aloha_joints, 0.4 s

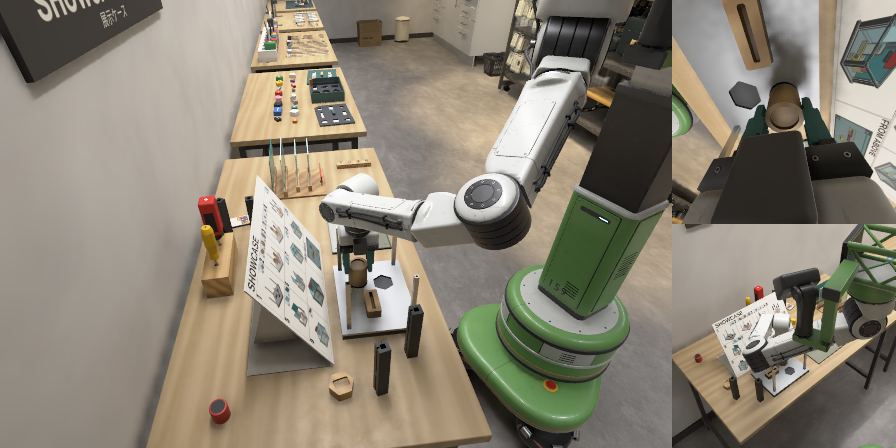R joints -34 64 111 95 -61 -73 -140, 695 -150 78, 1 0 -100, 94 -35 1, 49. Torso joints 588. Base. Camera 1045 494 768, -33 -73 -60, -90 44 -4
[-0.593, 1.116, 1.942, 1.664, -1.056, -1.279, -2.449, 0.52, 0.588, 0.000, 0.000, 0.000]

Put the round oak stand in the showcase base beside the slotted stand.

[-0.591, 1.102, 1.947, 1.644, -1.046, -1.269, -2.440, 0.42, 0.588, 0.000, 0.000, 0.000]
